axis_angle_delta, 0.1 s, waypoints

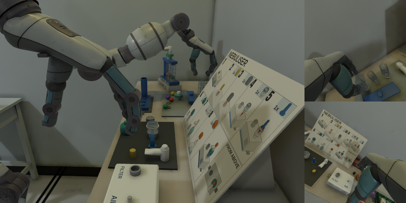R 640 -266 1028, 0 0 -100, 100 0 0, 119, tips 21 -14 152, 30 130 154, 6 130 155. L 925 436 933, 0 1 -100, -100 -2 0, 38, tips 22 -27 153, 30 -86 155, 6 -87 154. Base. Camera 774 -576 1187, -8 92 -38, 100 8 -2

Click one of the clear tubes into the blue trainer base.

right position: 0.0 0.0 0.0
left position: 0.0 0.0 -0.2; rotation: 0.44 -0.89 0.10 0.3; gripper: 3.6; thumb: 0.0 -0.3 0.0; index: 0.0 -0.1 0.0; middle: 0.0 0.1 0.0
base: 0.0 0.0 0.0
